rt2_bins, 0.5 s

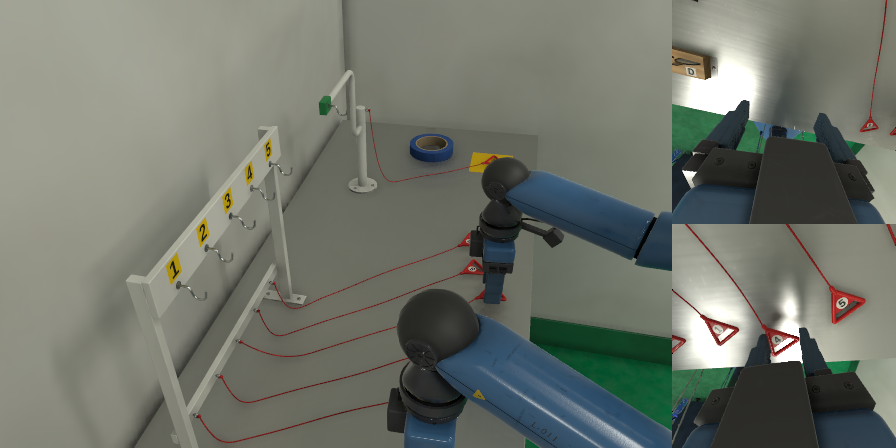R 456 -385 884, 0 0 -100, 5 -100 0, 43. L 531 57 981, 0 0 -100, 0 -100 0, 94. Camera 517 463 1610, 21 -79 -57, -98 -22 -5

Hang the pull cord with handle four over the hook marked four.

0 159 150 196 138 98 110 166 128 128 128 128 128 128 0
